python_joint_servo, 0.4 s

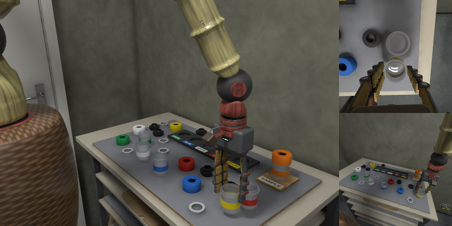R joints 37 35 34 85 0 25 -37, 496 -350 937, 1 -1 -100, 0 -100 1, 55. Torso joints 412. Base. Camera -14 -751 1360, 58 75 -31, 78 -62 -3
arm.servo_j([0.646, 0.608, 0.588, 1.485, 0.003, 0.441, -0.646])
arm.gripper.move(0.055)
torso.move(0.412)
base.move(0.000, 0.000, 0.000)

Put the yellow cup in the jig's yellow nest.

arm.servo_j([0.629, 0.468, 0.536, 1.547, 0.002, 0.577, -0.628])
arm.gripper.move(0.052)
